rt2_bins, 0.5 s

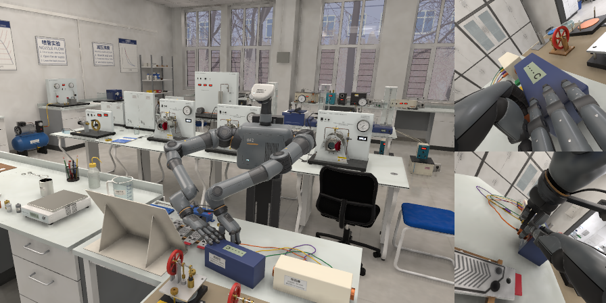R 585 -186 42, 16 22 -96, 51 81 28, 36, tips 58 103 74, 34 150 87, 6 161 91, -23 151 88. L 595 -76 55, 7 -2 -100, -42 -91 -1, 18, tips 13 -28 123, 25 -62 125, 6 -62 124, -14 -43 56. Base. Camera 1738 167 780, -94 -21 -26, -22 98 2

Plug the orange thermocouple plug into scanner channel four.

0 136 130 161 128 128 128 216 128 128 127 128 120 136 128 124 132 128 126 131 121 131 128 128 128 124 246 126 128 128 128 128 128 128 128 128 128 128 128 128 128 128
